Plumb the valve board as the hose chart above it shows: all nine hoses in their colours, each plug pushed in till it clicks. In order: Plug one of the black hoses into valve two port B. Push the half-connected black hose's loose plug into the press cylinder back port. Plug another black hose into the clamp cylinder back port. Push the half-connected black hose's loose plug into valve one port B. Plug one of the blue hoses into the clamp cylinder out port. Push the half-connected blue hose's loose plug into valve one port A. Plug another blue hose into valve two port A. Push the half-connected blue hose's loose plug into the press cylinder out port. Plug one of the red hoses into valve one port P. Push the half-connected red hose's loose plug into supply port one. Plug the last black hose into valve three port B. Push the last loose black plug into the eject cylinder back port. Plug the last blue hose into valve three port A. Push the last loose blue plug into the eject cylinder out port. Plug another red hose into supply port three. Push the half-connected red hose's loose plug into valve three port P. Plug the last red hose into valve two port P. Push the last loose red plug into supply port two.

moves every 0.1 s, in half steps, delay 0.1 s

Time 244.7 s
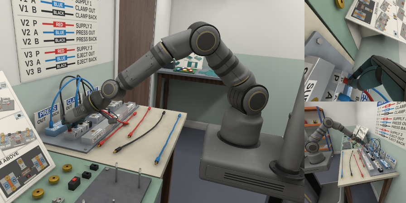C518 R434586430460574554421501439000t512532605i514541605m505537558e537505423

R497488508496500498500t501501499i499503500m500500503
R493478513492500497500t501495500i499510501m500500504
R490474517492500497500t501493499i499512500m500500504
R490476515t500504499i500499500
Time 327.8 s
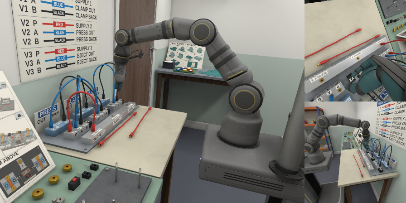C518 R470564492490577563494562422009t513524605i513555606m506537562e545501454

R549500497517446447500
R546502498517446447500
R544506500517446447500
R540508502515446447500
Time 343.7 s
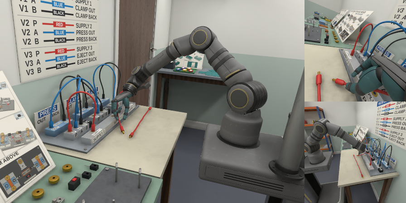C518 R474588461512589457414487451009t513524604i513555605m506537562e549508470

R503532490498504500500
R505540486
R505538486t500502500i500497500
R503528488t500504500i500495500
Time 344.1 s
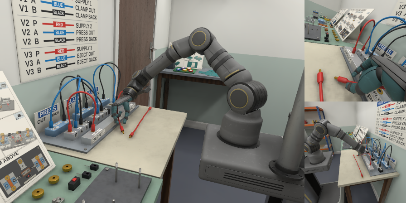C518 R475593459511589456413487452009t513524604i513555605m506537562e549509470

R503518492t500504500i500495500
R501512494t500504500i501494500
Rt500504500i501494500
Rt500504500i501494500
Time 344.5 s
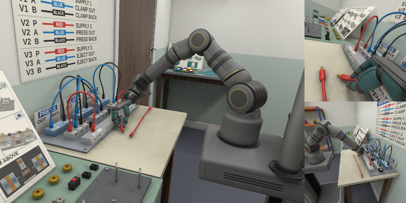C518 R475596458511589456413487453002t513528604i513549606m506537562e548510471

R500504500t500501500i500498499
Rt500508498i501490497m500500499
R500502500t501516494i503483493m500500497
R500496500t502521492i504479491
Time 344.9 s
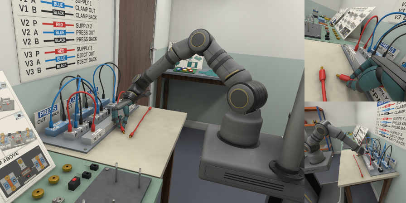C518 R475596458510589456413487453000t513529605i514546606m506537562e548510471

R502484500t502520492m500500497
R512454501502500500500t502515495i503486494m500500497
R524424506508502503500t501509497i502491497
R528400527523506510500t500508498i500493498m500500497
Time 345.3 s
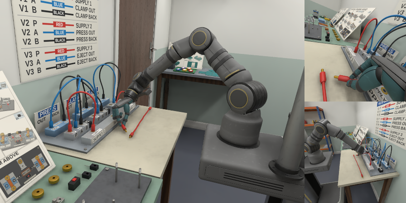C518 R476592458510589456413487453000t514530605i516544606m506537558e549509470

R527394553541510516500
R515410578552514523500i500492497
R503434595560516526500t501510497
R486460603564518528500i502492497m500500501
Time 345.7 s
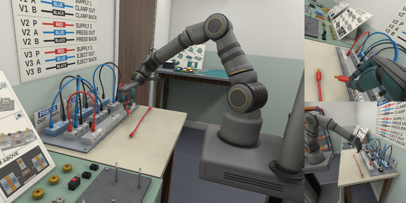C518 R479577467500597476411489455000t513529605i514544606m506537556e559496462

R473476608566518528500
R462490607566518528500
R450496604566518528500
R438502599566518528500m500500501
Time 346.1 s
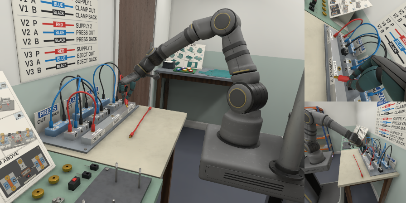C518 R474573485483598512409490460000t513530605i515544606m506537557e564492458

R429506592568518529500i500491497
R428510581566518526500
R431508574562518524500
R446508555546514521500m500500501
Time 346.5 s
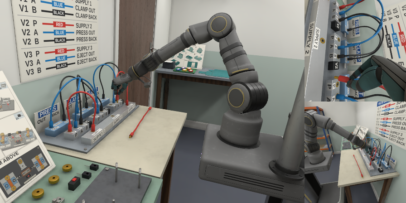C518 R463574501472583548407489465000t512529605i514544606m506537557e563496464

R464510535529510515500
R480510518
hold
hold
